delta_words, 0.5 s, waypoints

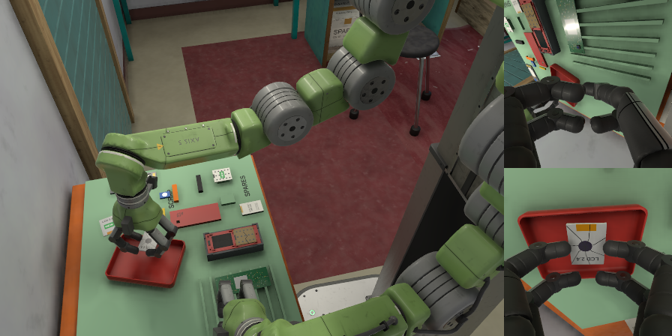R -239 782 495, -1 99 -12, 98 -1 -19, 31, tips 19 -24 132, 18 23 131, -18 16 129, -18 -16 129. L -54 719 317, -30 77 57, -2 59 -81, 0, tips 0 0 147, 18 -11 108, -18 -11 109, -18 11 109. Base. Camera 1664, -1 73 68, 100 2 0

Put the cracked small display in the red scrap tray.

R left 5 down 15 near 1 ccw 2 close 14t500504498i500494497m500500500r500500500 L right 1 tipaway 0 open 1t501500500i500500500m500500500r500500500 B500500499
